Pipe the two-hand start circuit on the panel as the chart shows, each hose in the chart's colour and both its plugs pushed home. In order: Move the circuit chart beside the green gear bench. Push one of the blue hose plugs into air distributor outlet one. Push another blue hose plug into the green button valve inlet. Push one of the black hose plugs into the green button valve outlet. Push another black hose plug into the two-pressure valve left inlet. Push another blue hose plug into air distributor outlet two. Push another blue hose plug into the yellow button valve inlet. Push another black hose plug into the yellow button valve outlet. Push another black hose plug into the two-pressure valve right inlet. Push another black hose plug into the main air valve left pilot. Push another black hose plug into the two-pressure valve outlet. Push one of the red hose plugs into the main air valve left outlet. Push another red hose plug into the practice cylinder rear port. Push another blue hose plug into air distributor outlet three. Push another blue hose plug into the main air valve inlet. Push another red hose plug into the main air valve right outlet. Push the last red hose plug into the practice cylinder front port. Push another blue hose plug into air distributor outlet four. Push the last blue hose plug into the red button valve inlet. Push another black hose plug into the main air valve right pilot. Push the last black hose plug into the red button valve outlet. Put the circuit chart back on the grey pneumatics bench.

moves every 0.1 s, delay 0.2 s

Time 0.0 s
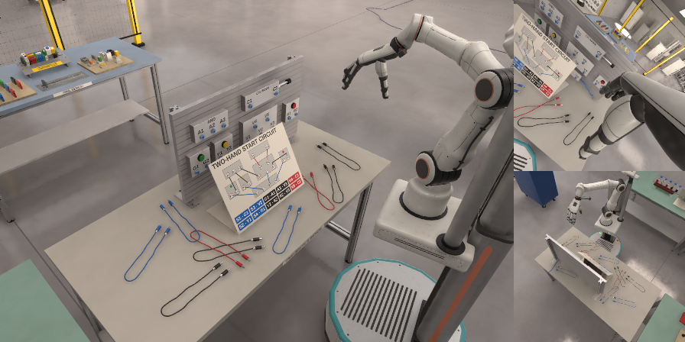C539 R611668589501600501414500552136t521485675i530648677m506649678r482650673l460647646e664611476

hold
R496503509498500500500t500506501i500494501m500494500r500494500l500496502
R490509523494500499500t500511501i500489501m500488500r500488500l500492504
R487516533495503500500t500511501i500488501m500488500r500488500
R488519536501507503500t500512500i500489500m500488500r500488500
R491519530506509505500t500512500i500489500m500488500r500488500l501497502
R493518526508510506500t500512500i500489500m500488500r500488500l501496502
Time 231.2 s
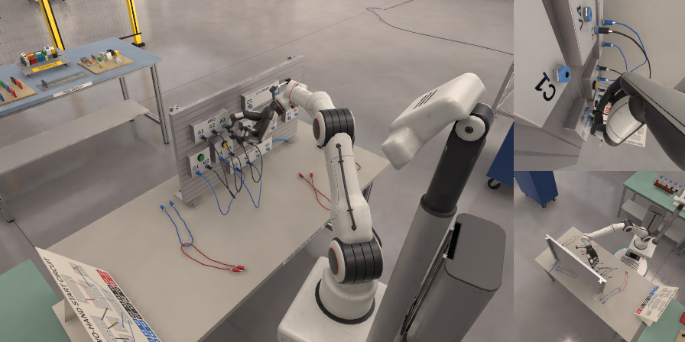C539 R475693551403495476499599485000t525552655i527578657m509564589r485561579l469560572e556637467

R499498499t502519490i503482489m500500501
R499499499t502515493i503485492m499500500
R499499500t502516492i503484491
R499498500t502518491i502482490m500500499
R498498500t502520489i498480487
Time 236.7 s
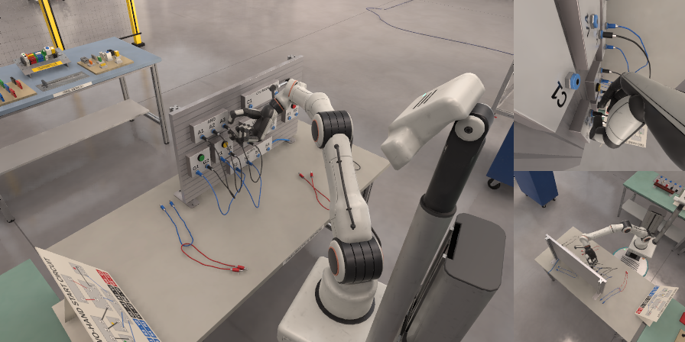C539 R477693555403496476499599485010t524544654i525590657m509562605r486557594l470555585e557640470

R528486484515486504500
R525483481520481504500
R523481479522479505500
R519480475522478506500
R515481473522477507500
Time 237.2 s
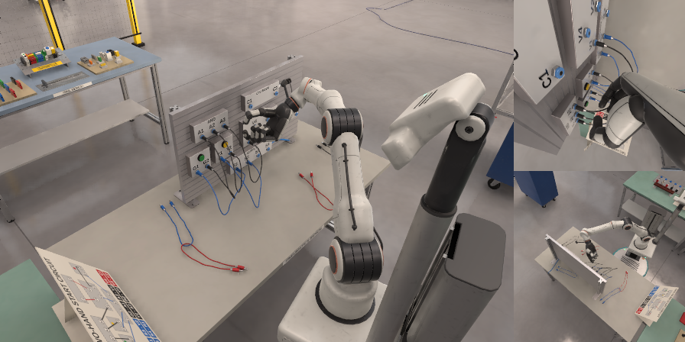C539 R493689548410498456495600507010t524544654i525590657m509562605r486557594l470555585e563635466

R509482472521477507500
R503483470521476507500
R497485467520475507500
R493486465519474507500
R489488464519474508500
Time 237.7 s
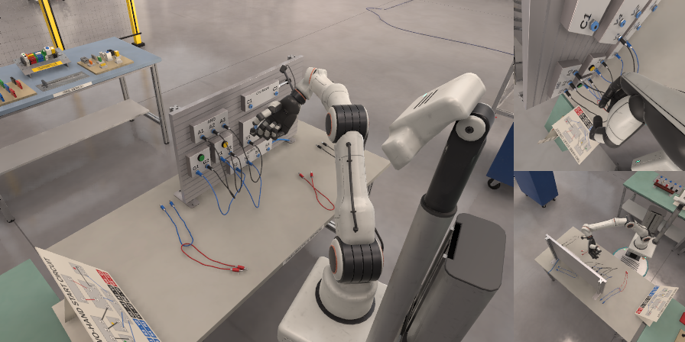C539 R500680532435513425473588539010t524544654i525590657m509562605r486557594l470555585e562630461

R485490463518474508500
R482493461517474508500
R481496461516473508500
R481499460515473508500
R480501460515473509500
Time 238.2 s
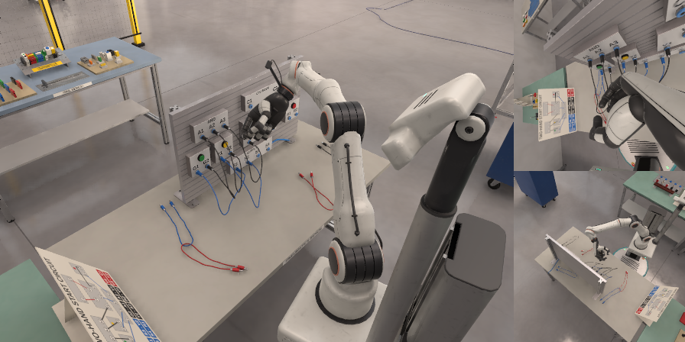C539 R494677511471534410441567544010t524544654i525590657m509562605r486557594l470555585e556624452

R481505460514473509500
R481508459513473509500
R482512461511473508500
R482517462511472508500
R483523464510472508500
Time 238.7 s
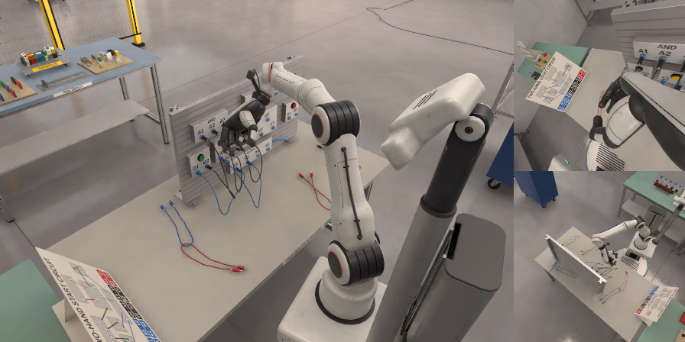C539 R486681491509556417414546521010t524544654i525590657m509562605r486557594l470556585e549620443

R485527465508471508500
R486532467507471508500
R487536470506471508500
R488539472504471507500
R489542474503471506500
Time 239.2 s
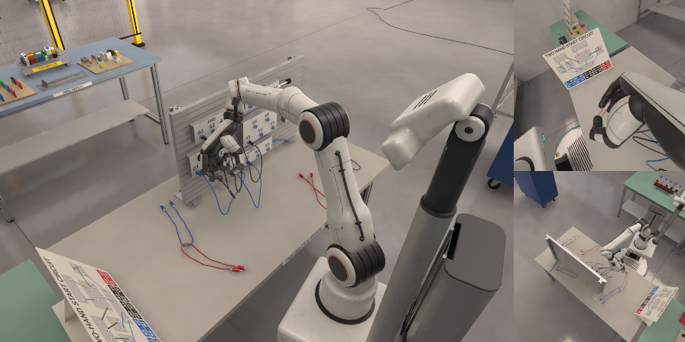C539 R479697474540571442408533477010t524544654i525590657m509562605r486557594l470556585e540620439

R491544476503470506500
R493545479502470506500
R494547481501470506500
R494549482500470505500
R496547485499471505500
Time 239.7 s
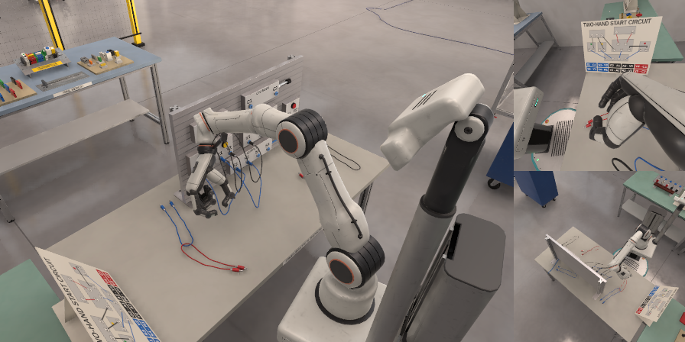C539 R474721463556579474433526431010t524544654i525590657m509562605r486557594l470556585e526627439

R498547487498471505500
R499547489497471505500
R499545491497471504500
R500539494497475504500
R501532496498480503500
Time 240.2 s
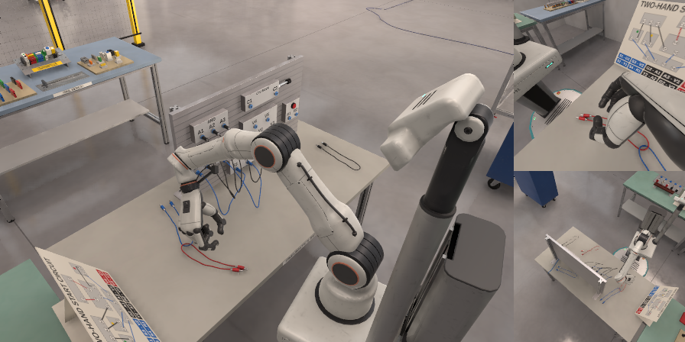C539 R472745457556583501473519406010t524544654i525590657m509562605r486557594l470556585e514636439

R501526496498483503500
R501520496498486502500
R501512498498491501500
hold
hold
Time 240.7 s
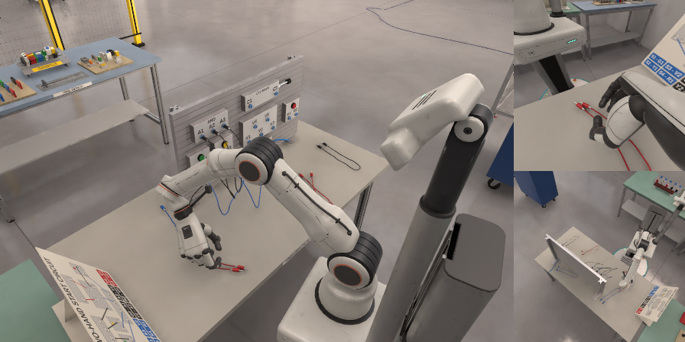C539 R472764455549585518512514402010t524544654i525590657m509562605r486557594l470556585e504645436

R501499500
hold
hold
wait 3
R502500501
hold
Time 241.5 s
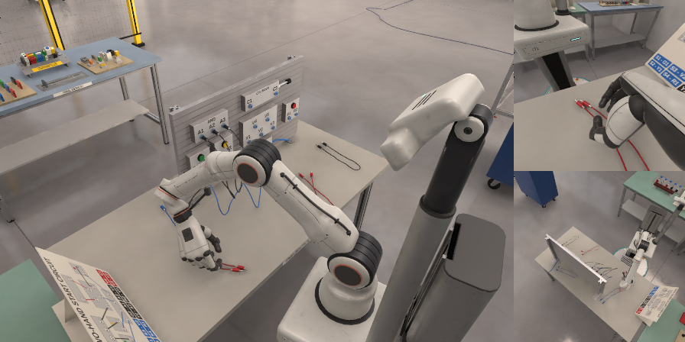C539 R471764456548586518513513402010t524544654i525590657m509562605r486557594l470556585e504645436

R501499501
hold
hold
R512509500
R521517501
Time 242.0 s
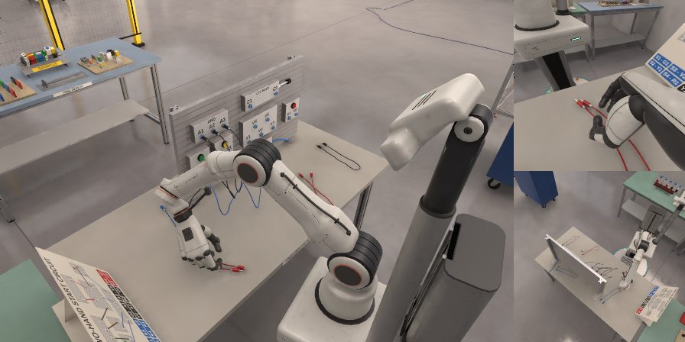C539 R472764456548586518513513402010t524544654i525590657m509562605r486557594l470556585e504645436

R518519501
R507515500
R501511500
R500507500
R501503500
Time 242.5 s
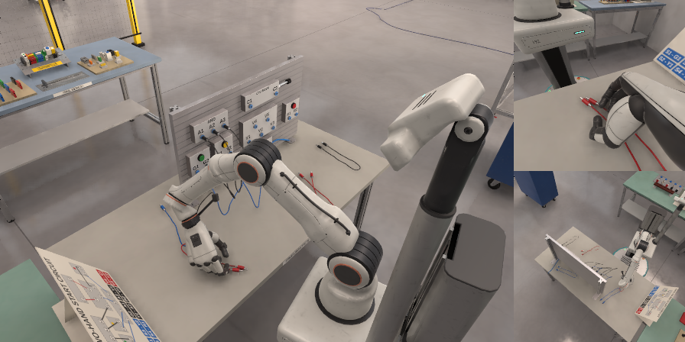C539 R477773456549585518513513402010t524544654i525590657m509562605r486557594l470556585e504647438

hold
R501500500
hold
hold
hold
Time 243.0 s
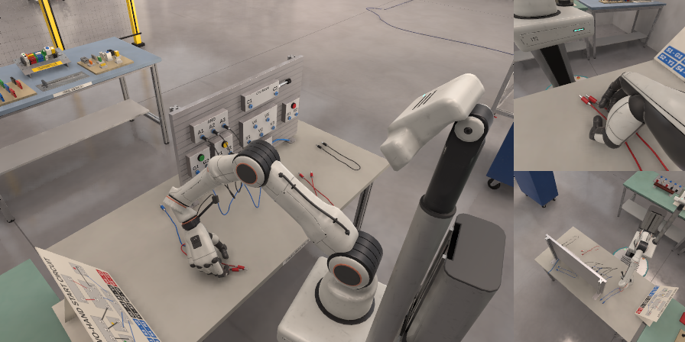C539 R477774456549586518513513402010t524544654i525589657m509562605r486557594l470556585e503647438

R501500500
R501501500
hold
Ri500499500
hold
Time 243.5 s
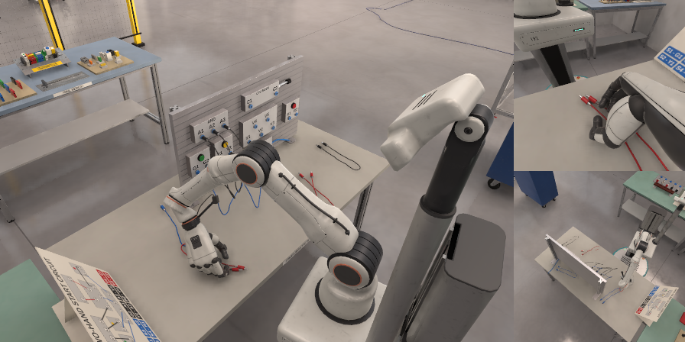C539 R477774456548586518513513402010t524544654i525589656m509562605r486557594l470556585e503647438

hold
R497500494
R493500487
R491500482
R490500480i499501500
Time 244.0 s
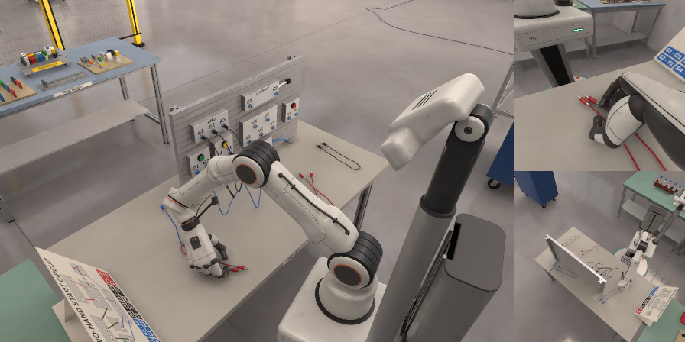C539 R476774454548586518513513402009t524544654i525588656m509562605r486557594l470556585e502647437

R491500482
R492500484i499502501
R494500487
R495500489
R498500494i499503501
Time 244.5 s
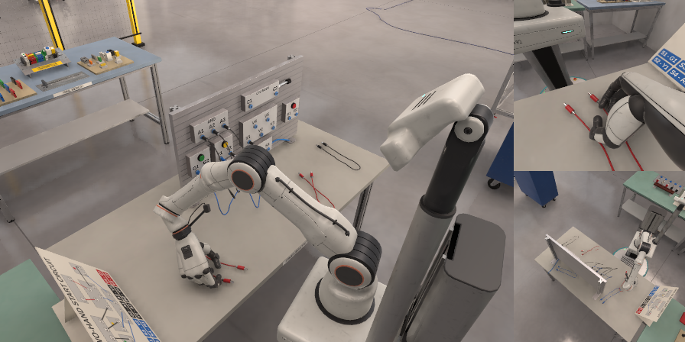C539 R470774444549585518513513402009t524544654i525588656m509562605r486557594l470556585e500648433

R500500498
Ri499503502
hold
hold
R501493500i499503502
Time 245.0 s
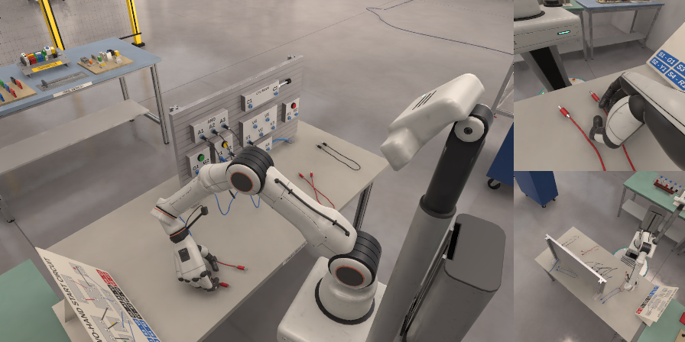C539 R469774443548586518513513402010t524544654i525588656m509562605r486557594l470556585e499648432

R501485500
R502477501i499501500
R502474501i500499499
R501482500i500498498
Ri500498499
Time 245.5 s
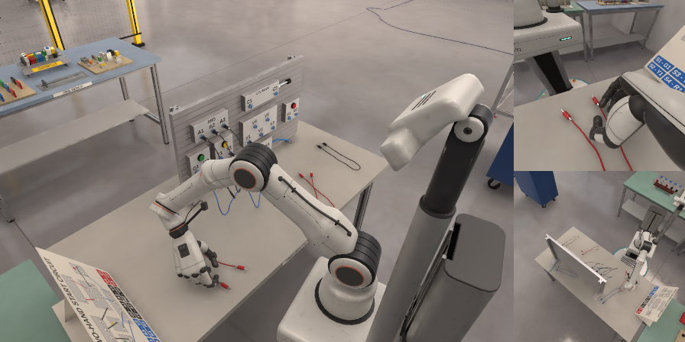C539 R470767443548586518513513402011t524544654i524591658m509562605r486557594l470556585e502644431

hold
hold
R501483500500505501500
R501469498499512502500
R500472497496519502500
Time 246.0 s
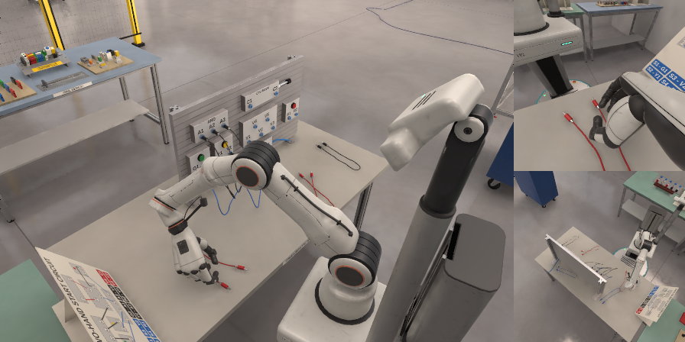C539 R470762443549586517510513401010t524544654i525589657m509562605r486557594l470556585e504640430

R499485496494525500500
R499492497493528499500
R499496497494527499500
R500507499494524499500
R500520499494519499500
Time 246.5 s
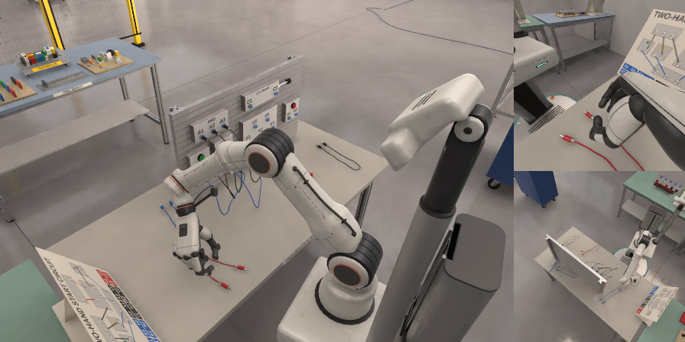C539 R469753439549586488467505406010t524544654i525589657m509562605r486557594l470556585e513635436

R501527500495514499500
R502525500497509499500
R502515500499505500500
hold
hold
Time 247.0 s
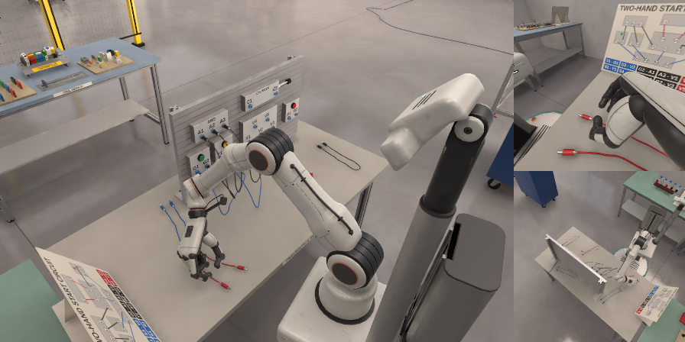C539 R468764438547583470446500416010t524544654i525589657m509562605r486557594l470556585e512641443

hold
hold
R509506496
R516512491500501500500
R519514489500502500500
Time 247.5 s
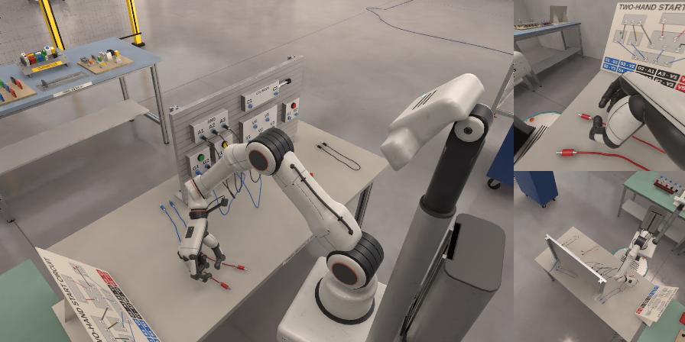C539 R470765437546584470446500416010t524544654i525589657m509562605r486557594l470556585e512640443

R517513490
R512513494
R504511498
R501509500
R501506500
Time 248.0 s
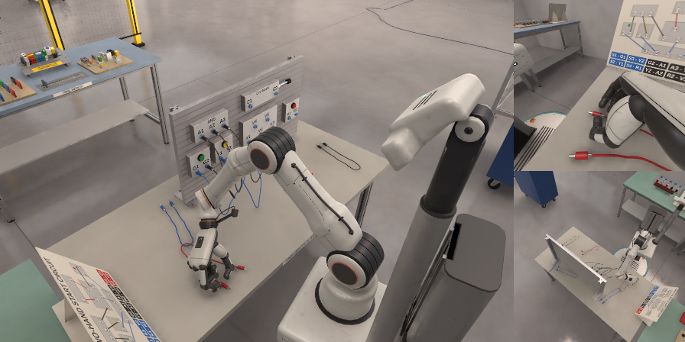C539 R476772433546584469445500417010t524544654i525589657m509562605r486557594l470556585e513640444

R501504500
R501502500
R501501500
hold
hold
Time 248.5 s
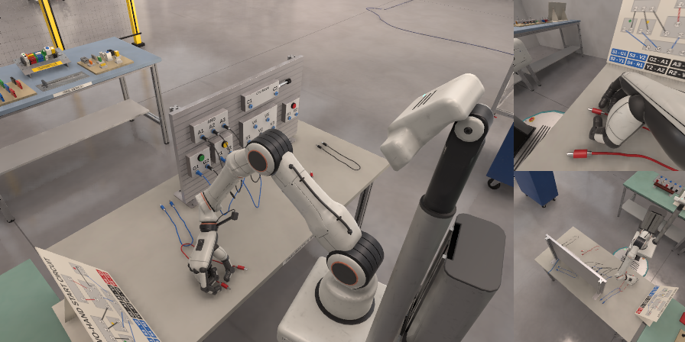C539 R476775434546584469445500417010t524544654i525589657m509562605r486557594l470556585e511642445

Rt500504500i501495500
hold
Ri501495500
Rt500503500i500495500
Ri500495500
Rt499503500i500495500
Rt500503500i501494499
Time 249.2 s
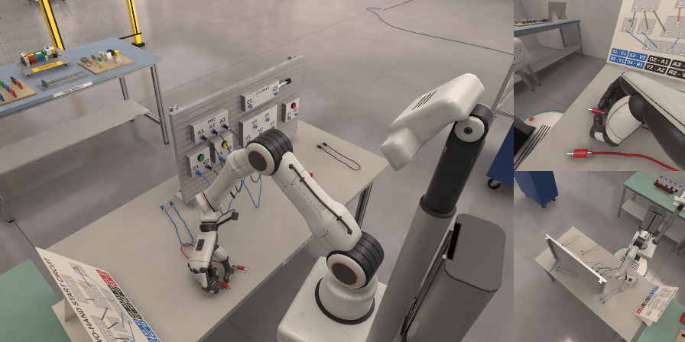C539 R476775434545584470445500417003t525548654i526583657m509562605r486557594l470556585e511642445

Rt500504500i501494499
Rt500501499i500498498
Rt500504498i500495497m500500497r500501497l501500498
Rt501508496i502492495m500500495r500500496l501501496
Rt501505498i501495498r500500496
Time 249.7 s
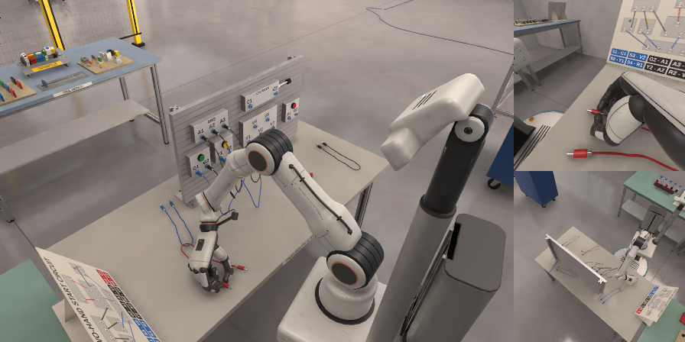C539 R476775434545584470445500417000t525550655i526579657m509562605r486557594l470556585e511642445

R501497499m500500495r500500496l501501496
R501494499t500504499m500500496r500500496l501501497
R500488500m500500496r500500496l501501497
R500481500m500500496r500501496l500501497
R501482500m500500496r500501496l500500497
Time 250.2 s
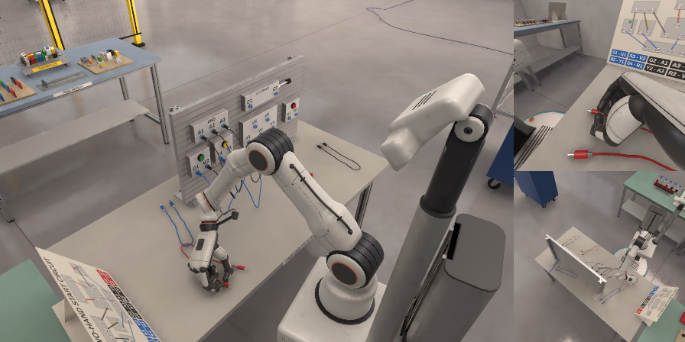C539 R476773433545584470445500417000t524551654i526578657m509562597r486557587l470557578e512641444

Rm500500496r500501496l500501497
R501498500t501506498i501495498m500500496r499501496l500501497
Rt501504498i500496498m500501497
Rm500501497r499502498l500501498
Rt501504498m500502498
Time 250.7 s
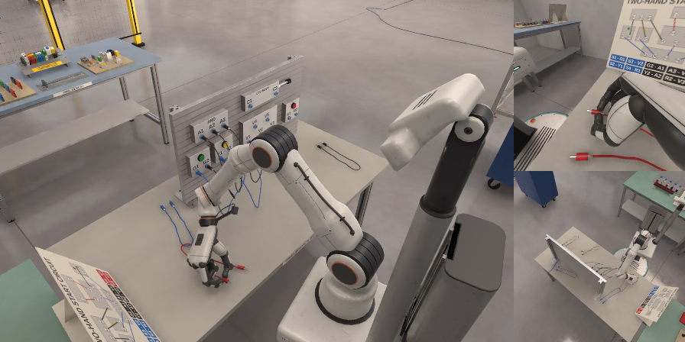C539 R476769434545584470445500417000t524551654i526578657m509562591r486558581l469559574e514638442

R501498500500501500500i501496498r500502499
R497488505502502500500
R493475510504504500500
R489463514506507499500t501505498i501495498
R487458517507509497500t501506497i501494497
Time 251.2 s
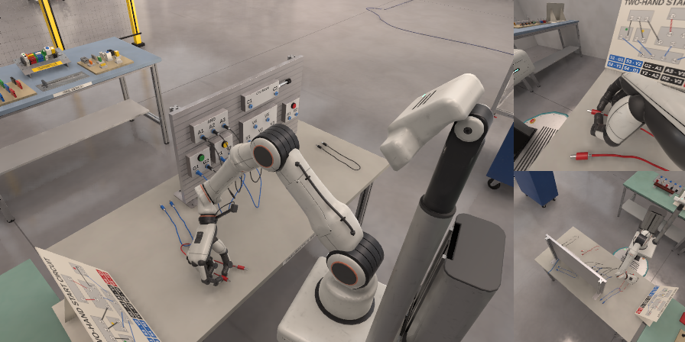C539 R474763436545585470442502419000t524551654i526578657m509564589r486560580l469559572e517635441

R485454519507512496500t501508497i501493497
R485453520507514494500t501509496i501492496
R486453519507516493500i502491495
R486454519506517493500t502510495
R486453520506518493500t502511495i502490495
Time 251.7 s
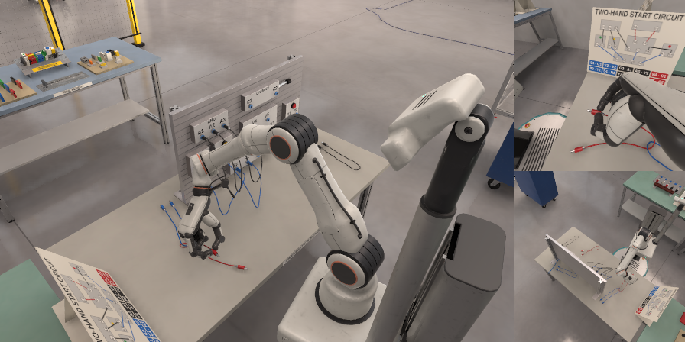C539 R467742445545585471427516434000t524551654i526578657m509564589r486560580l469559572e525626436

R486453520506520492500
R486454519505521492500
R486454519505522493500
R487455518504522493500
R487455518503523493500
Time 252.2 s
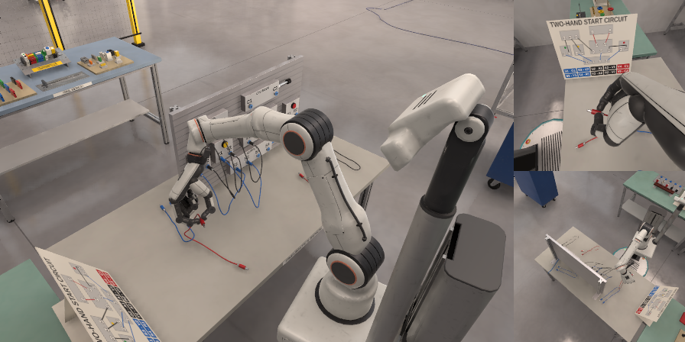C539 R458714456543582462411534471000t525552654i526578657m509564589r486560580l469559572e534619431

R488458518503523494500
R489459517502523494500
R489460516502524495500
R489461516502524495500
R490462515501524496500
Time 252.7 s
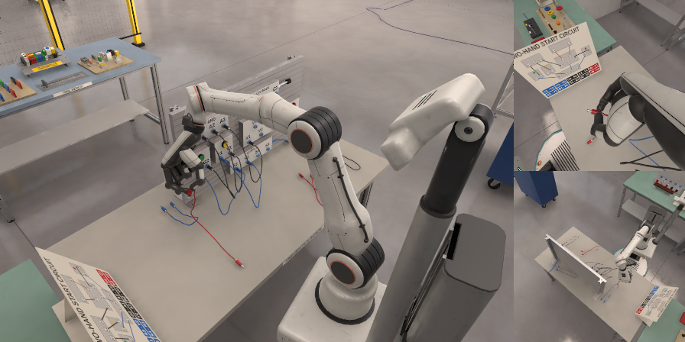C539 R450691465532579448412545514000t525552654i526578657m509564589r486560580l469559572e537617429

R490463514500523497500
R490464513500523498500
R491465514500523498500
R492469512499521498500
R493473510499518499500
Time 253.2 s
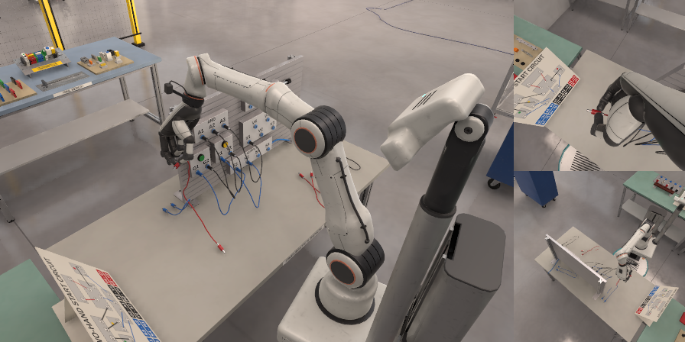C539 R443671473511578438430550551000t525552654i526578657m509564589r486560580l469559572e539616428

R494477508499516499500
R495479507499514500500
R496481507499513500500
R496482507499513500500
R496482506498513500500
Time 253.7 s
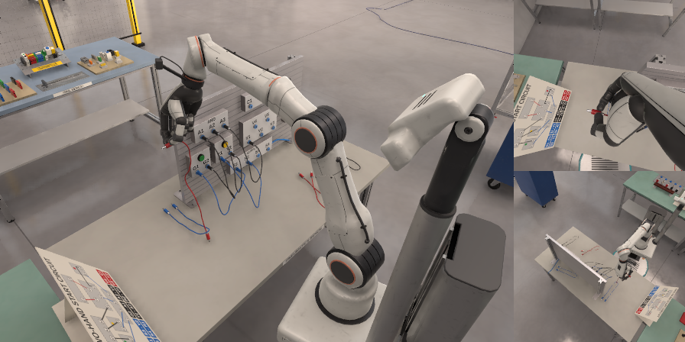C539 R438659478493577436449552568000t525552654i526578657m509564589r486560580l469559572e539616428

R496482506499512501500
R496482506499512501500
R496481506498512501500
R496482506498512501500
R496483506499512501500
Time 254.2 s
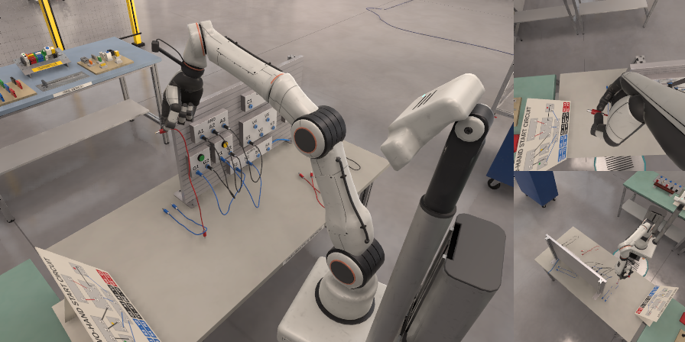C539 R435650481478575438464553577000t525552654i526578657m509564589r486560580l469559572e539616428

R496482505499513501500
R496482505498513501500
R496483506498512502500
R496483506498512502500
R496482506498512502500
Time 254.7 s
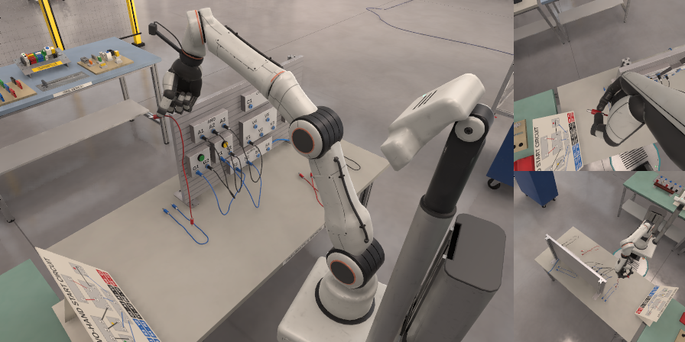C539 R431641485462572442482555581000t525552654i526578657m509564589r486560580l469559572e537617429

R496483505498511502500
R496486504498510503500
R498488503498509502500
R499488503498508502500t502510495i501492496r500501499
R498490503499506502500t502509496i501493497
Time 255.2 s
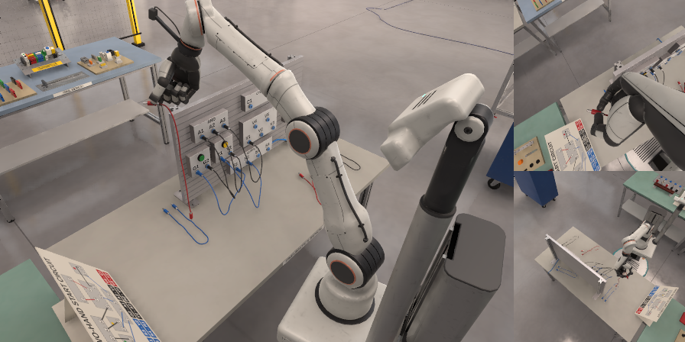C539 R428633489447568449497558581000t525552654i526578657m509564589r486560580l469559572e536618430

R499494502500503501500t502510496i501492497
Rt502507497i501495498
Rt502505497i501496498
hold
hold
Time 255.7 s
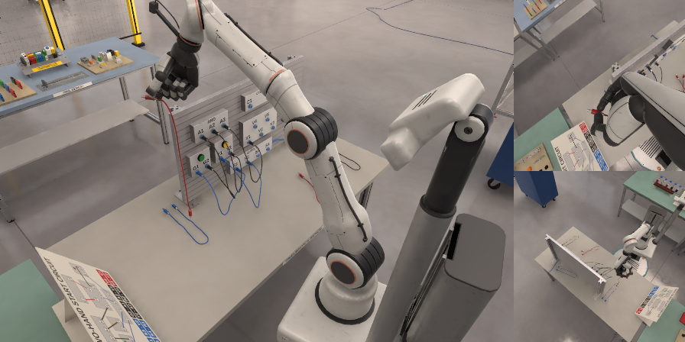C539 R427629490443567453502559581000t525552654i526578658m509564589r486561579l469559572e535618431

Rt501505498
hold
hold
hold
hold
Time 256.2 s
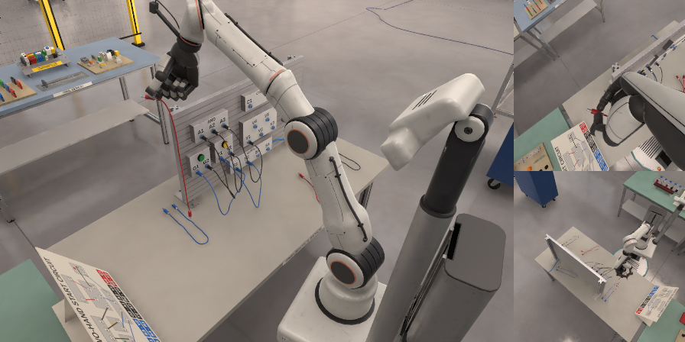C539 R427629490443567453502559581000t526551654i526578657m509564589r486561579l469559572e535618431

hold
hold
hold
hold
hold
hold
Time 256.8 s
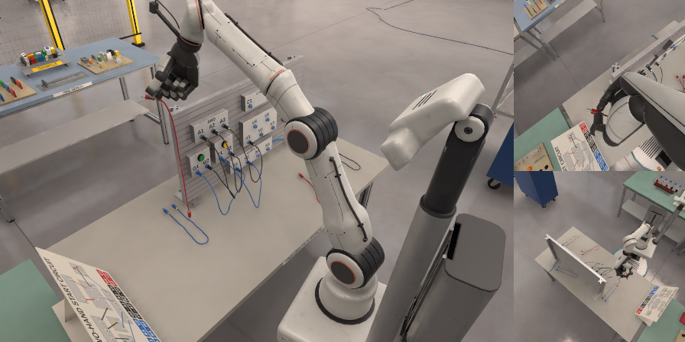C539 R427629490443567453502559581000t526551654i526578657m509564589r486561579l469559572e535618431

hold
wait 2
R510493502503502500500
R521488506507504499500
R535495509507505496500t500506498i500494497
R543509511506506493500t501507497
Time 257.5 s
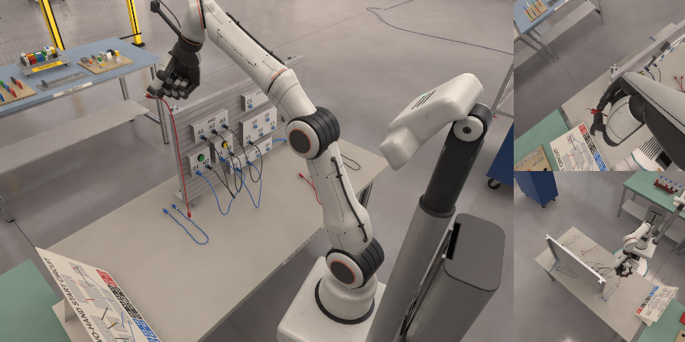C539 R430627492442569457505555583000t526551654i526578657m509564589r486561579l469559572e538616428

R547516513505507491500t500508497i501492496
R549515512504507491500t501509496i502491496
R551514511503508492500t501510496i502490495
R551511511502508493500t501511495
R553509511500509494500
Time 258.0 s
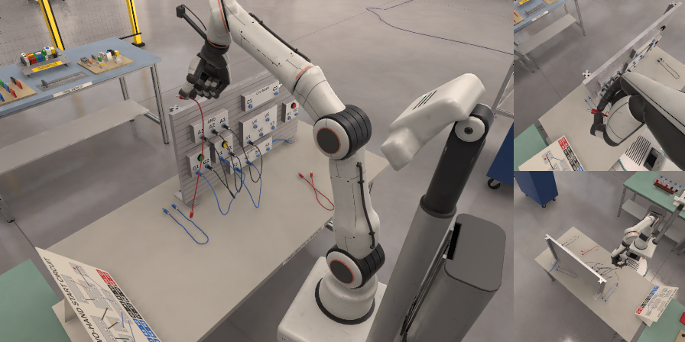C539 R455634499446579470522547586000t525552655i526578657m509564589r486561579l469559572e552609417

R552509511498509495500
R553509512496510497500
R552509512495512498500
R553510514493513499500
R551511515490513501500
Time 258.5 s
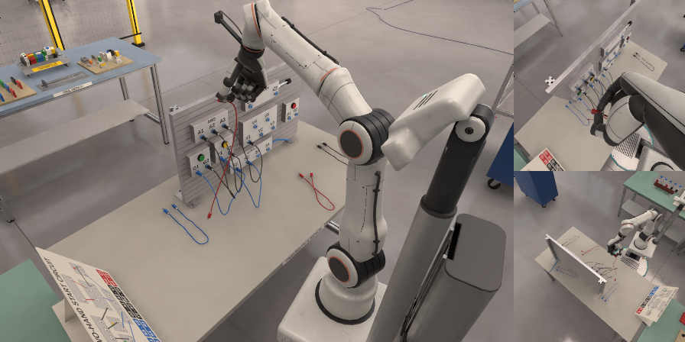C539 R483639506445580477540549578000t525552655i526578657m509564589r486561579l469559572e562607409

R551514518488514503500
R549518520487515504500
R547522522486515506500
R542525524485514508500
R538530528484513509500t502509495i502492495
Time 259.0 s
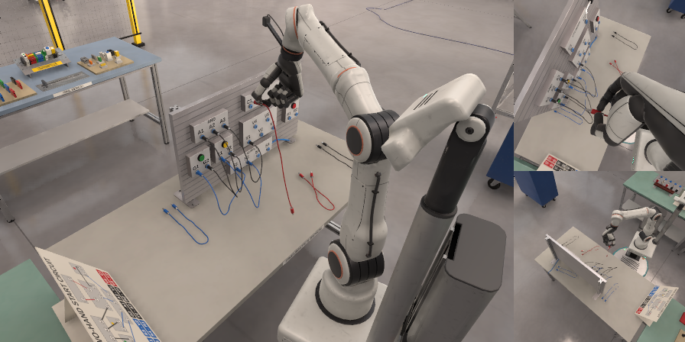C539 R509647516432570477552568552000t525552655i526578657m509564589r486561579l469559572e565607412

R533534530485511509500t501508496i501493496
R525538531487509510500t501505498i500496498
R519540531488508510500t501506497i501495497
R514542532491506509500t501507497i501493497
R509542532494505509500t501508496
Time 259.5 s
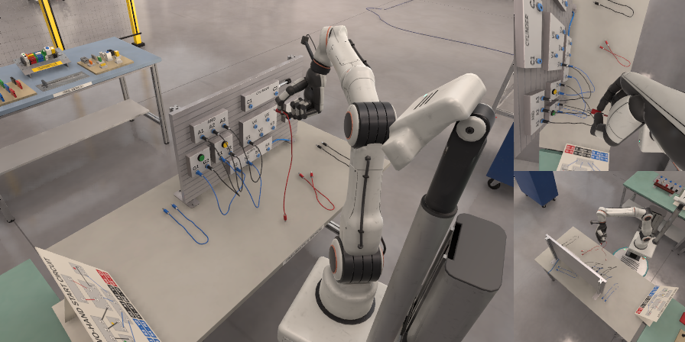C539 R525665532416549475545587521000t525552655i526578657m509564589r486561579l469559572e567612432

R505542531497503507500t501509496i501491496
R502543531499502506500t502510495i502490495
R499541531502502504500t502511495
R497542531505502502500
R493539531508501500500
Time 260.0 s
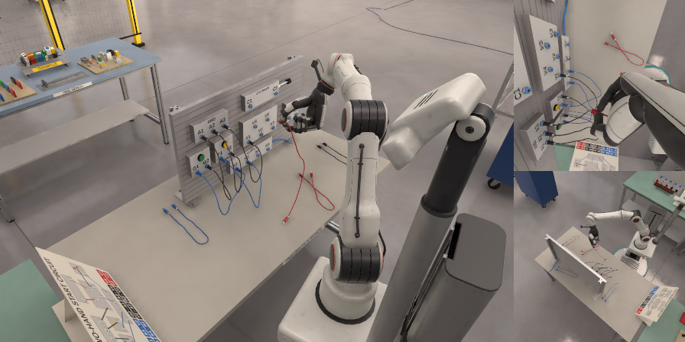C539 R527689550410536475533593513000t525552655i526578657m509564589r486561579l469559572e570623453

R491539531510500499500
R488537532511500497500
R485535532512500497500
R479526531513500497500
R476517529512500497500
